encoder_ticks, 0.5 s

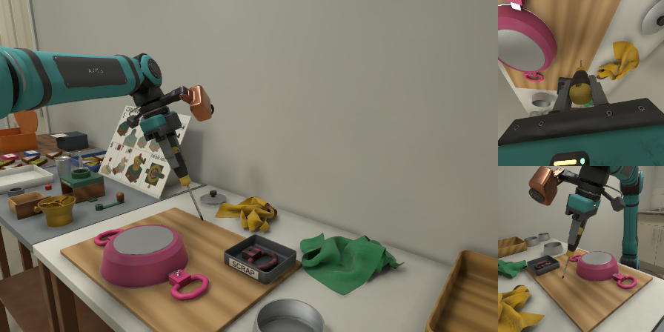R joints -39 9 81 -23 89 88, 660 367 203, 25 -30 -92, 76 65 -1, 31. Camera 308 -393 440, 58 76 -29, 80 -60 2
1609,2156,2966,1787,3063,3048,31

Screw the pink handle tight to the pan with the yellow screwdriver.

1719,2083,2980,1985,3016,2404,22
